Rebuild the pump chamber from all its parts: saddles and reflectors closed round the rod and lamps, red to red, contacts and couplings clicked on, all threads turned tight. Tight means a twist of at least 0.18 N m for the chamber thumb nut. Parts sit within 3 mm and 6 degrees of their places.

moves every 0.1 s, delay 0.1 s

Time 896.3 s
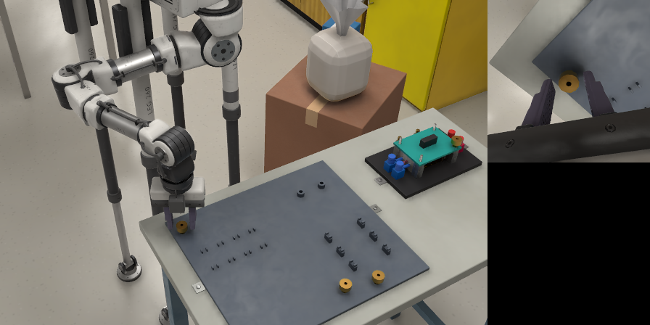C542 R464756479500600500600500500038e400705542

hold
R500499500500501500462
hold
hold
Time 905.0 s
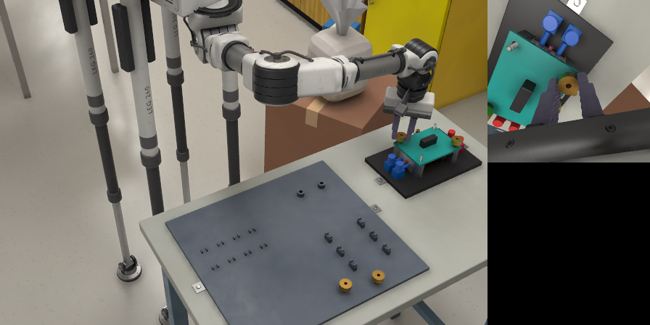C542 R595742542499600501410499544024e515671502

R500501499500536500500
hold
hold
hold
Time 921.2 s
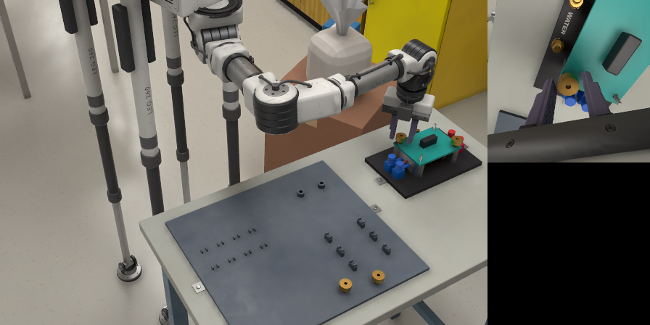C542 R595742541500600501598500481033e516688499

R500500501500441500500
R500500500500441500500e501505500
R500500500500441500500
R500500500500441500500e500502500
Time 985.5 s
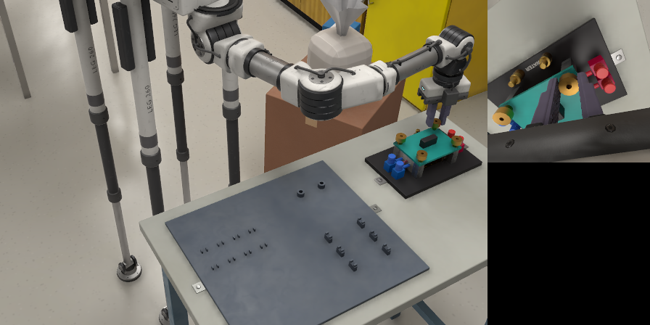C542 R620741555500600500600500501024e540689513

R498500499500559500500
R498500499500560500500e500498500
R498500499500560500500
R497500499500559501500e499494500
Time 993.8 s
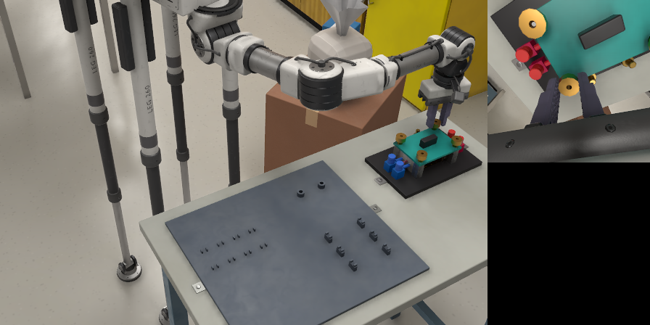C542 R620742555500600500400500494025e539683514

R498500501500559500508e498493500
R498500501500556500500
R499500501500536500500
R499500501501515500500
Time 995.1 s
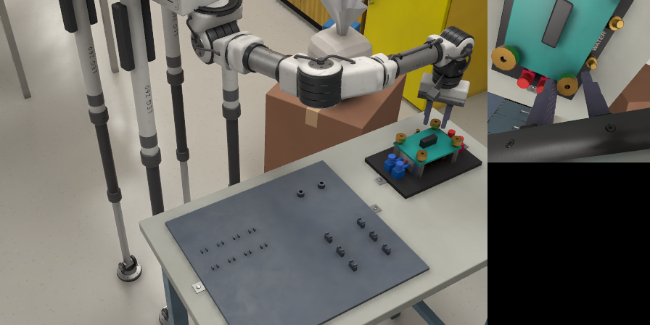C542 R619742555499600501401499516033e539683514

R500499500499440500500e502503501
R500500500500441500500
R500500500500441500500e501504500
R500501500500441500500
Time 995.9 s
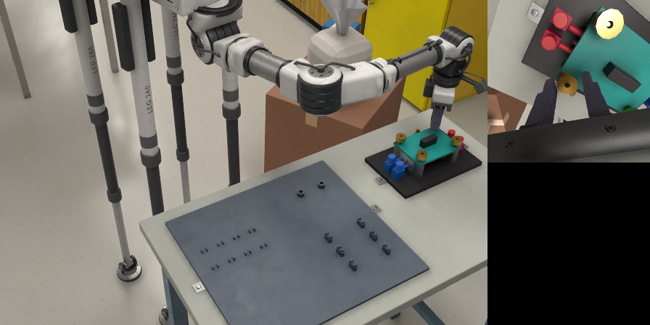C542 R619742555499600500494500400033e540687513

R500500500500441500500e499503499
R500500500500441500500
R500500500500441500500e500501500
R500500500500440500500
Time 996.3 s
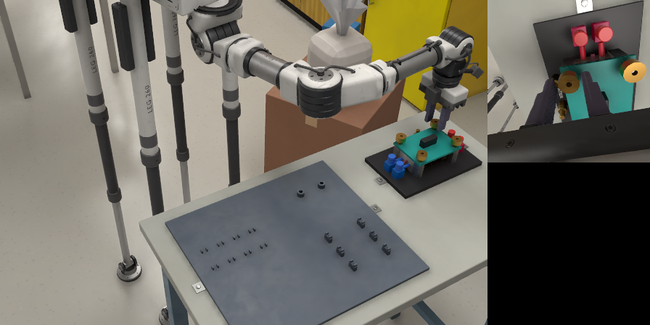C542 R619742555500600501570500428033e539688513

R500500500499440500500
R500500500500440500500e499502499
R500500500500441500500
R500500500500441500500
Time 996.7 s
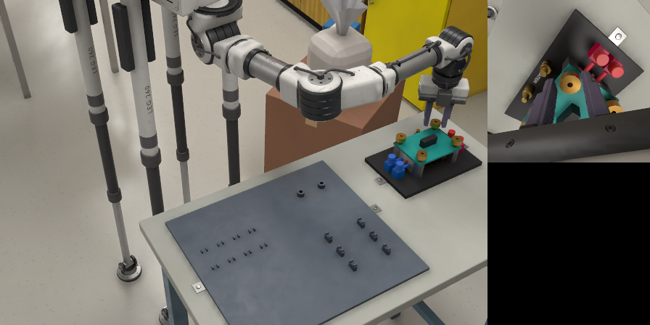C542 R619742555500600501600500504033e539689513

R500501500500441500500e500502500
R500500500500440500500
R500499500500440500500
R500500501500441500500e500502500
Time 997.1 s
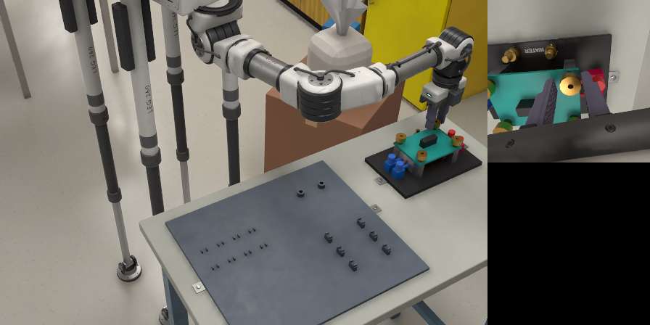C542 R619742555500600501564499577033e540691513

R500500500500441500482
R500500500500441500500e500500500
R500500500500444500500
R500500500500464500500
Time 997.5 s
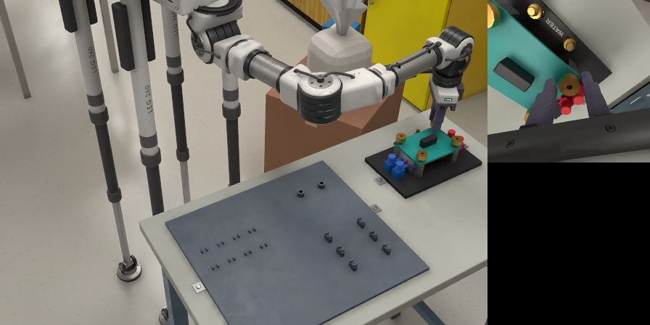C542 R619742555500600501487499599033e540691513

R500500500500485500500
hold
hold
hold
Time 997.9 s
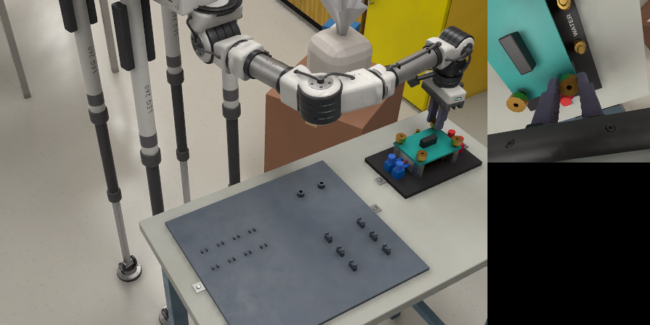C542 R619742555500600501465499594023e540692513

hold
R500500500500523500504e498497499
R500500500500547500500
R500500500500559500500e500498500
R500500500500559500500
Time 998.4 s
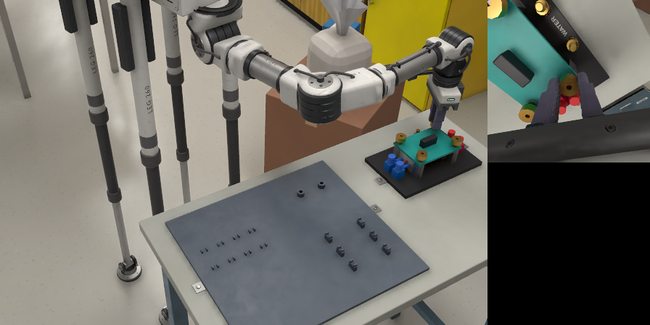C542 R619742555500600501515499599023e540691513

R500500499500559500500e500496500
R500500499500560500500
R500500499500560500500e498496499
R500500498500560500500
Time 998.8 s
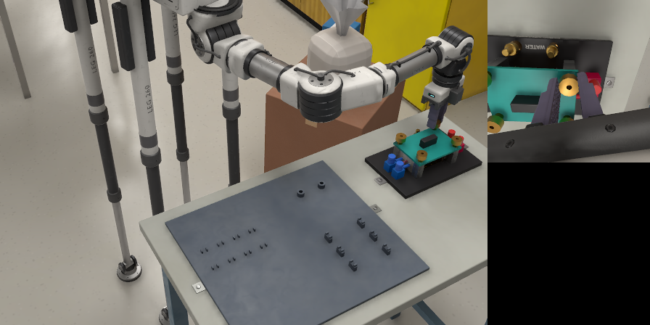C542 R619742556500600501584500555023e540690513

R499500498500559500500e500496500
R499500498500559500500
R499500498500560500500e500496500
R498500497499560500500
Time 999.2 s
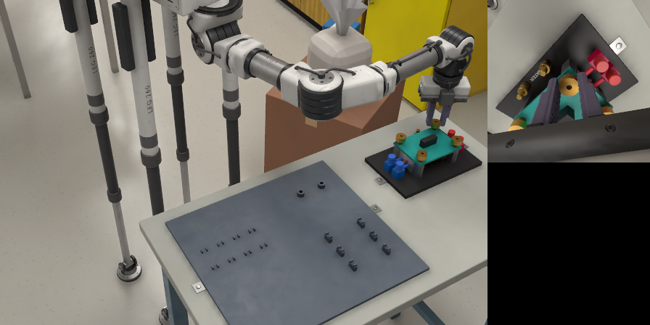C542 R620742556500600501597500475023e540689513

R498500497499560500500e498495499
R497500497500560500500
R497500498500560500500e500495500
R496500498500559501500
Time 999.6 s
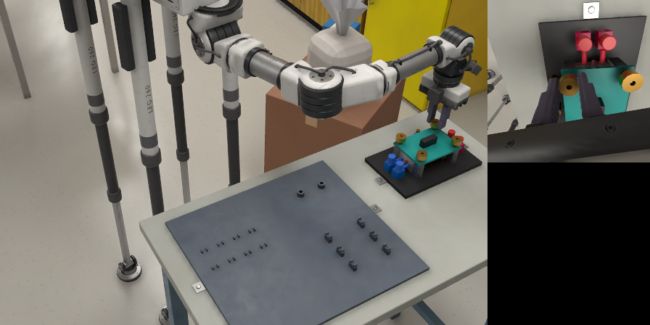C542 R620742555501600501546500411023e540688513

R496500498500559501500e500496500
R496500499500560501500e499494500
R496500499500560501500e499494500
R496500500501559501500e498496499
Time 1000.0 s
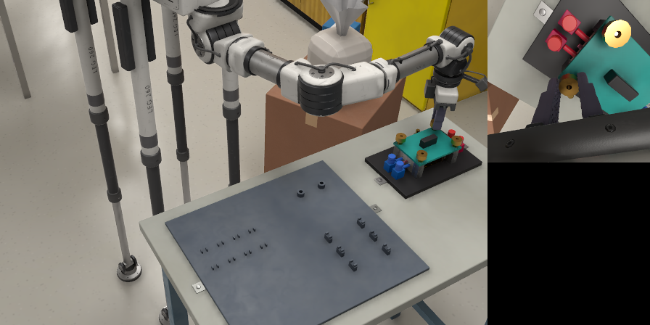C542 R620742555501600500465500406023e540686513

R496500500501559501500e500497500
R496500500501559501500e498496499
R496500501501560501500e499495500
R497500501501560501500e499496500
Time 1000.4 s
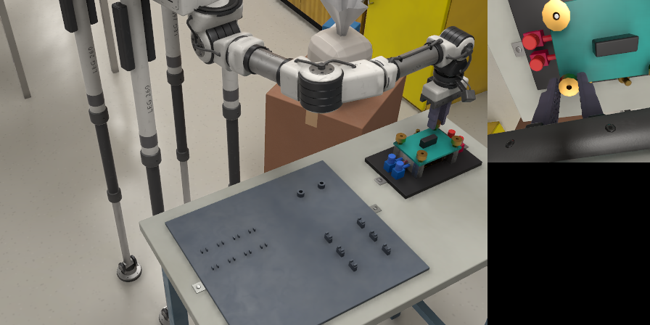C542 R620742555500600500407500463023e539684514

R497500501501559501500
R497500501501559500510e500497500
R498500501501559500500e499494500
R498500501501556500500
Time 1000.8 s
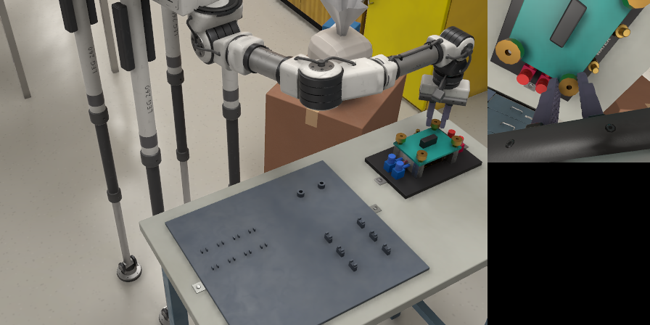C542 R619742555500600500410500544023e539682514

R499500501501536500500
R500500500501515500500
hold
hold
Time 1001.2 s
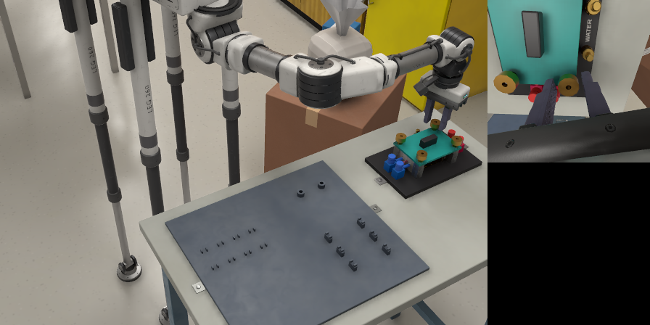C542 R619742555500600501429499570033e539682514

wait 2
R500500500500477500500e501498501
R500500500500454500500
R500500501500441500500
R500501500500441500500e501505500
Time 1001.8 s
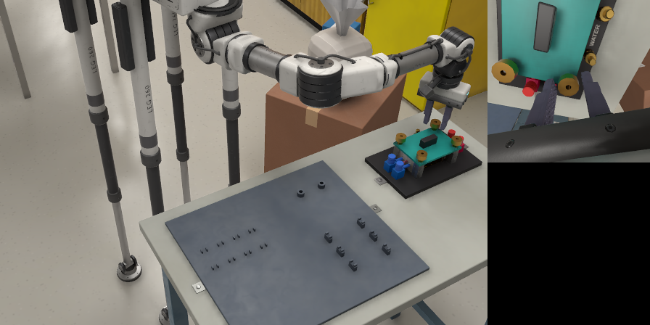C542 R619742555499600501407499536033e539684513

R500500500500440500500
R500500500500440500500
R500500500500441500500e501504500
R500500500500441500500
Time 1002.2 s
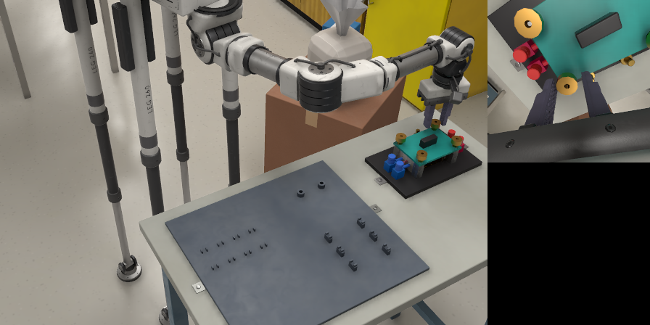C542 R619742555499600501411500455033e539686513

R500499500500441500500e500501500
R500500500500440500500
R500500500500440500500e499503499
R500501500500441500500
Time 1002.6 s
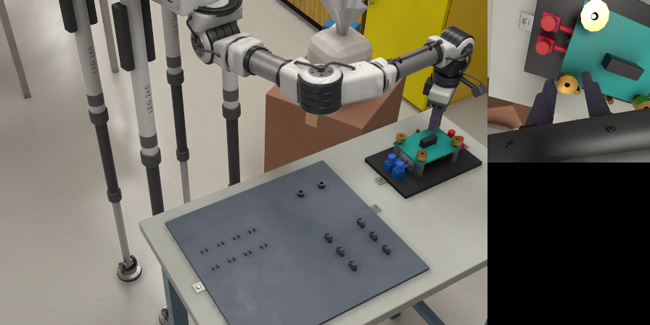C542 R619742555500600500474500404033e540687513

R500501500500441500500e500501500
R500501500500441500500
R500499500500440500500
R500500500500440500500e499503499
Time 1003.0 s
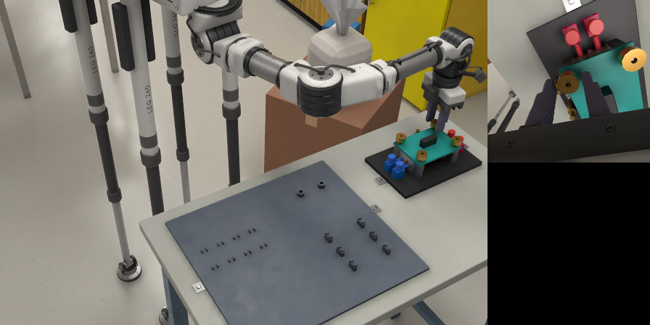C542 R619742555500600501553501415033e540689513

R500500500500441500500
R500500500500441500500
R500500500500441500500e500502500
R500500500500440500500
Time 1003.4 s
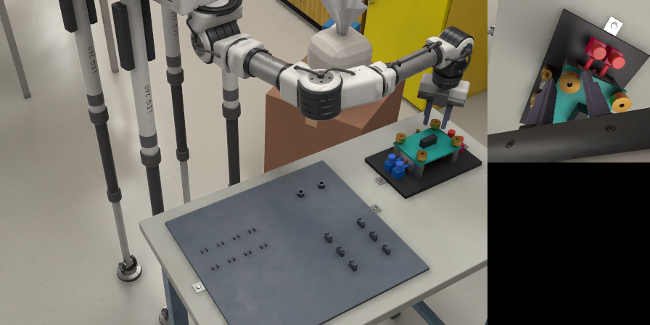C542 R619742555500600501599500483033e540690513

R500500500500440499500e499501499
R500500501500441500500
R500500500500441500500e500501500
R500500500500441500500
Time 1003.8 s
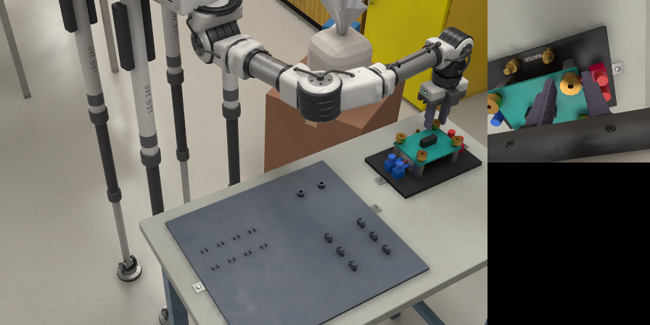C542 R619742555500600501579500562033e540691513

R500500500500440500500e500501500
R500500500500440500483
R500500500500441500500e500500500
R500500500500445500500
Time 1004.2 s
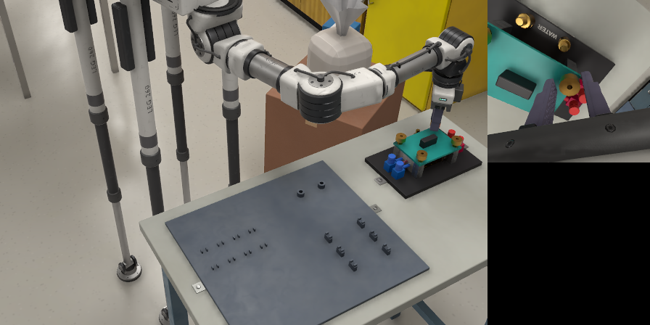C542 R619742555500600501507499600032e540691513

R500500500500464500500
R500500500500485500500
hold
hold
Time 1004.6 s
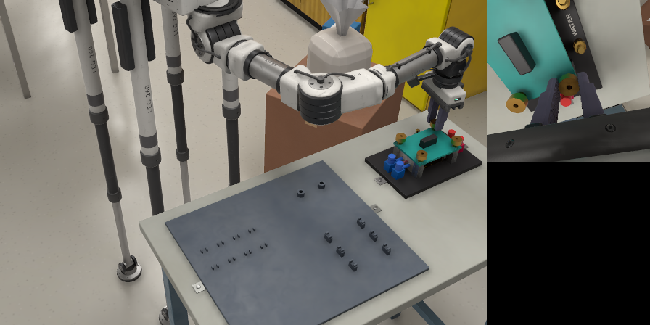C542 R619742555500600501465499594025e540692513

hold
hold
R500500500500523500500e498497499
R500500500500546500500
R500500500500559500500e500498500
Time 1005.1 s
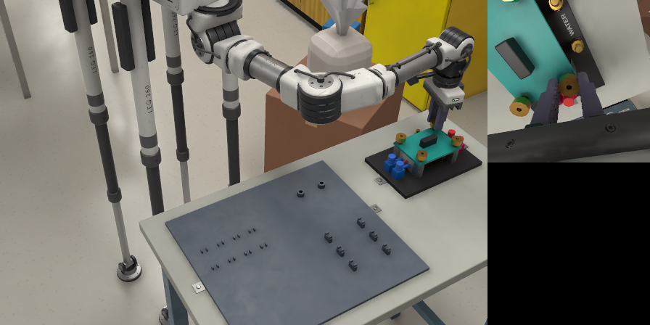C542 R619742555500600501494499600025e540691513

R500500500500559500500
R500500499500559500500e500497500
R500500499500560500500
R500500499500560500500e498495499
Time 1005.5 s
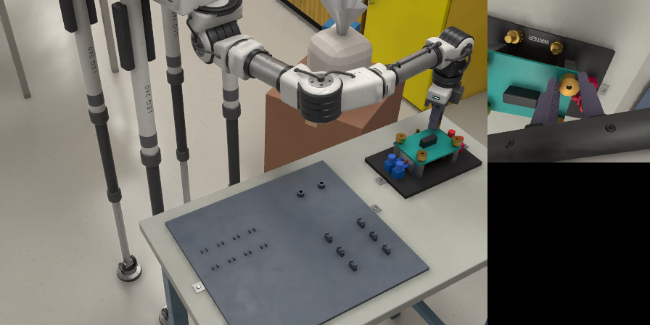C542 R619742555500600501570499571025e540691513

R500500499500560500500
R499500498500559500500
R499500498500560500500e500497500
R498500498499560500500
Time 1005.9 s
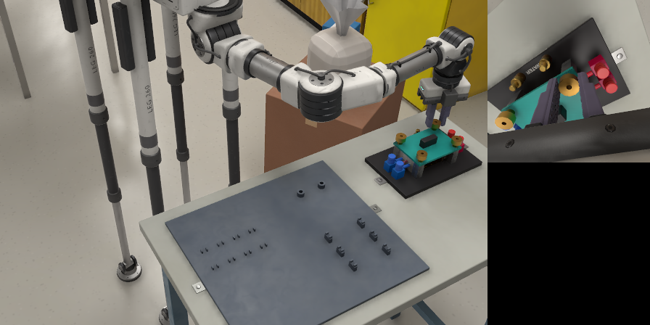C542 R620742556500600501600500496025e540690513

R498500498499560500500e498495499
R498500498499559500500
R497500498500559501500e500496500
R497500498500560501500
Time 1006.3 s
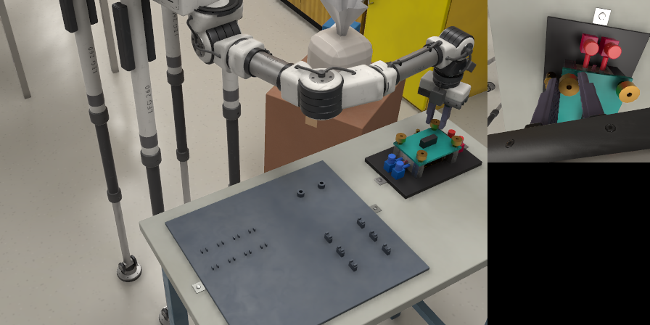C542 R620742555501600501564500423025e540689513

R497500498500560501500e498495499
R496500499500560501500
R496500499500559501500e499494500
R496500499500559501500e499495500
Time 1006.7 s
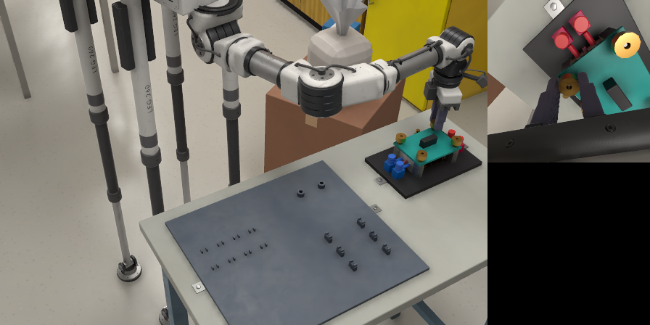C542 R620742555501600500486500401025e540687513

R496500500500559501500e499495500
R496500500501560501500e500496500
R496500500501560501500e498495499
R497500500501559501500e498497499
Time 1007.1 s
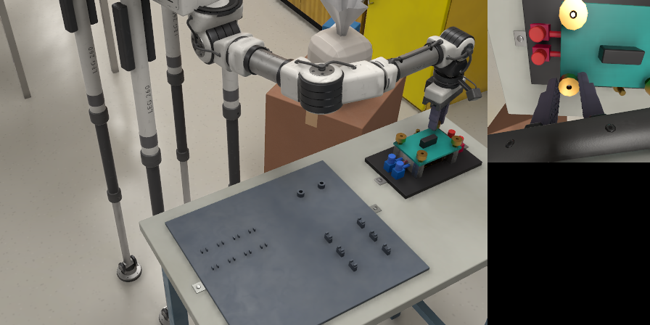C542 R620742555500600500417500445025e540685514

R497500501501559501500
R497500501500559500500e499495500
R498500501500560500510
R498500501500560500508e499495500
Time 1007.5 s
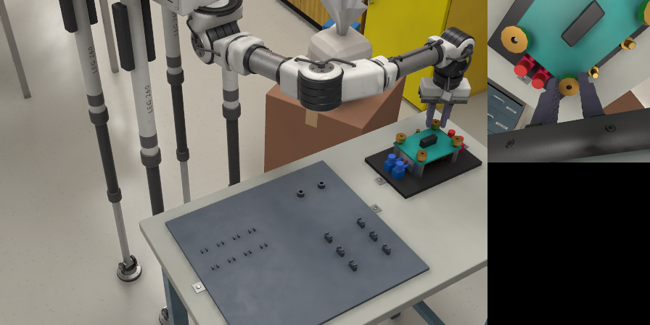C542 R619742555500600500403500524025e539683514

R498500501501556500500
R499500501501536500500e499495500
hold
R500499500500502500500
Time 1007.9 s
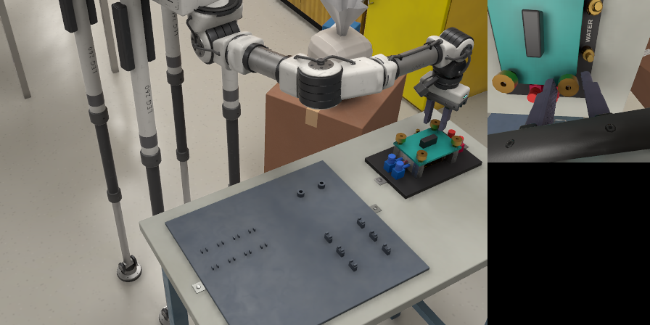C542 R619742555500600501429499570033e539682514

hold
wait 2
R500500500500477500500
R500500500500454500500e501504500
R500501500500441500500
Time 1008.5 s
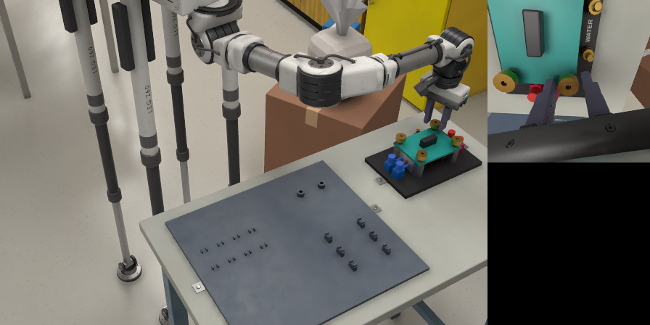C542 R619742555500600501416499554033e539683514

R500500500500441500500
R500500500500441500500e501504500
R500500500500441500500
R500500500500440500500
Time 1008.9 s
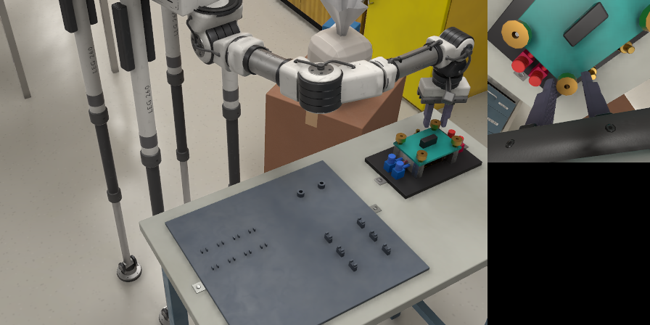C542 R619742555499600501403500475033e539685513

R500500500500440500500e501504500
R500500500500441500500
R500500500500441500500e502502501
R500501500500440500500
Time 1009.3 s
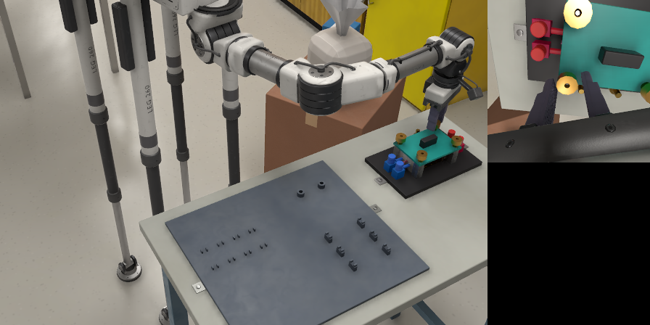C542 R619742555500600501454500411033e539687513

R500500500500440500500e500502500
R500500500500441500500
R500499500499441500500e500501500
R500500500500441500500
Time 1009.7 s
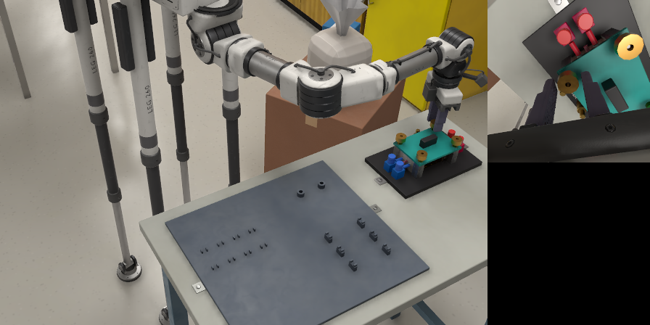C542 R619742555500600501535501406033e540688513

R500500500500440500500e499502499
R500501500500440500500
R500500500500441500500e500502500
R500500500500441500500
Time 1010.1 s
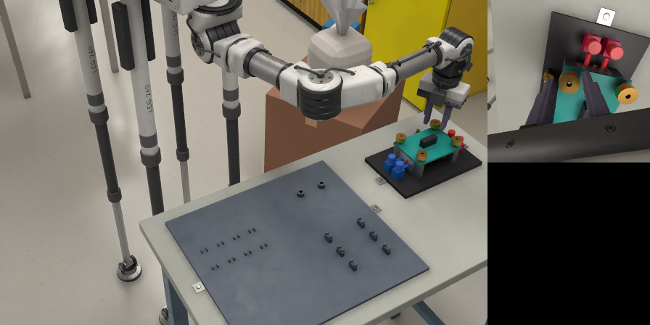C542 R619742555500600500593500463033e540690513

R500500500500441500500e500500500
R500500500500440500500
R500500500500440500500e500501500
R500500500500441500500
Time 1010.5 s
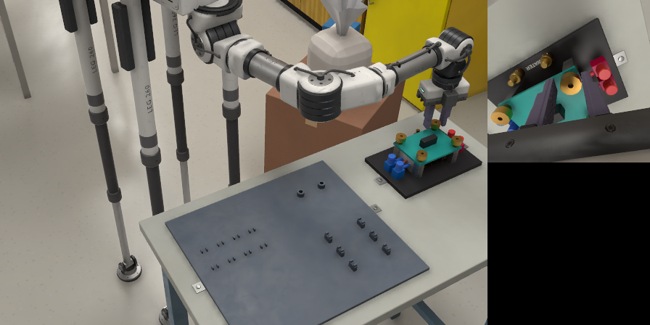C542 R619742555500600501590500544033e540691513

R500500500500441500500e500502500
R500500501500441500500
R500500500500440500482e500501500
R500500500500440500500
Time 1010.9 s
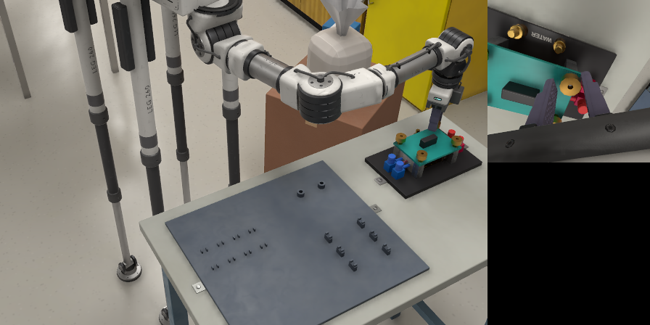C542 R619742555500600501528499596033e540692513

R500500500500444500500e500500500
R500501500500464500500
R500500500
R500500500500498500500
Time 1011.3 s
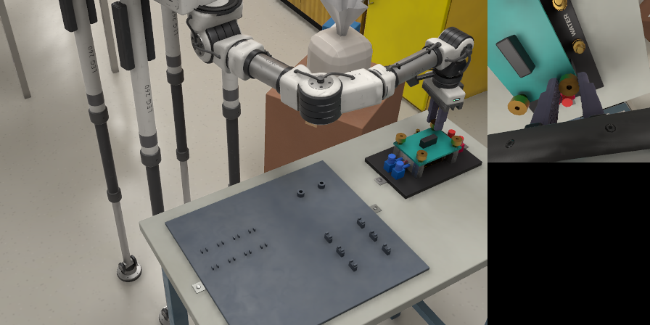C542 R619742555500600501465499594025e540692513

hold
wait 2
R500500500500523500500
R500500500500546500500e500499500
R500500500500558500500e498496499
